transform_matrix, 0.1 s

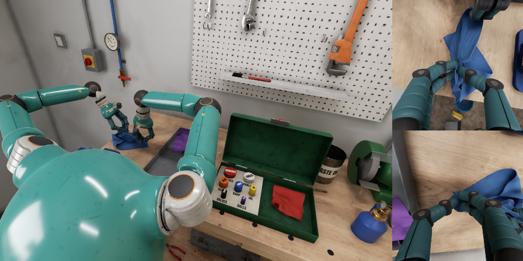R 469 126 66, 10 13 -99, -12 99 12, 0, tips 0 -7 143, 12 7 145, -12 9 145. L 502 257 76, 8 -51 -86, -100 -3 -8, 0, tips 0 8 142, 12 -8 144, -12 -9 145. Base. Camera -237 -329 665, 81 22 -55, 30 -95 5
right matrix: -0.989 -0.117 0.095 0.469 -0.104 0.986 0.134 0.126 -0.110 0.122 -0.986 0.066; gripper: 0.000; thumb: 0.000 -0.007 0.143; index: 0.012 0.007 0.145; middle: -0.012 0.009 0.145
left matrix: -0.014 -0.997 0.079 0.502 -0.861 -0.028 -0.508 0.257 0.509 -0.075 -0.858 0.076; gripper: 0.000; thumb: 0.000 0.008 0.142; index: 0.012 -0.008 0.144; middle: -0.012 -0.009 0.145
base: 0.000 0.000 0.000

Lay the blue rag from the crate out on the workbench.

right thumb: 0.000 0.007 0.135; index: 0.012 -0.004 0.139; middle: -0.012 -0.003 0.140
left matrix: 0.003 -0.998 0.069 0.498 -0.842 -0.040 -0.538 0.253 0.540 -0.056 -0.840 0.092; thumb: 0.000 -0.006 0.135; index: 0.012 0.003 0.139; middle: -0.012 0.004 0.139
